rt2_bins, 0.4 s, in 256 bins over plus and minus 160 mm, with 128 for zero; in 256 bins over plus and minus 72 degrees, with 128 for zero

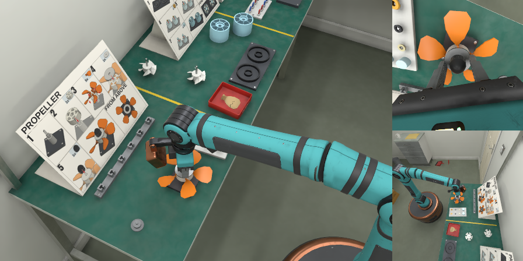R 699 0 895, 0 -2 -100, -58 82 -1, 48. Camera 395 512 1920, 27 -52 -81, -87 -49 2

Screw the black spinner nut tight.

0 128 128 129 128 128 128 166
